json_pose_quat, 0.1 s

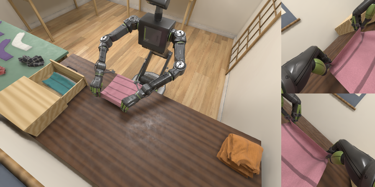R 747 -110 70, 46 19 -87, 80 33 49, 0, tips 12 50 123, 23 51 126, 2 54 127, -12 47 121, -28 49 110. L 751 110 74, 44 -24 -86, -76 42 -50, 0, tips 14 -41 121, 21 -47 125, 4 -45 125, -13 -46 122, -27 -48 109. Base. Camera 1072 392 886, -51 -24 -83, -49 87 5
{"right": {"position": [0.747, -0.110, 0.070], "rotation": [0.142, 0.539, 0.803, 0.213], "gripper": 0.000, "thumb": [0.012, 0.050, 0.123], "index": [0.023, 0.051, 0.126], "middle": [0.002, 0.054, 0.127], "ring": [-0.012, 0.047, 0.121], "little": [-0.028, 0.049, 0.110]}, "left": {"position": [0.751, 0.110, 0.074], "rotation": [0.134, -0.492, 0.831, -0.224], "gripper": 0.000, "thumb": [0.014, -0.041, 0.121], "index": [0.021, -0.047, 0.125], "middle": [0.004, -0.045, 0.125], "ring": [-0.013, -0.046, 0.122], "little": [-0.027, -0.048, 0.109]}, "base": [0.000, 0.000, 0.000]}

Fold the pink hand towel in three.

{"right": {"position": [0.754, -0.115, 0.069], "rotation": [0.144, 0.538, 0.800, 0.222], "thumb": [0.021, 0.086, 0.099], "index": [0.018, 0.026, 0.113], "middle": [0.005, 0.038, 0.119]}, "left": {"position": [0.760, 0.104, 0.074], "rotation": [0.139, -0.494, 0.827, -0.231], "thumb": [0.020, -0.071, 0.104], "index": [0.018, -0.025, 0.112], "middle": [0.005, -0.035, 0.118], "ring": [-0.013, -0.047, 0.122], "little": [-0.027, -0.049, 0.109]}}
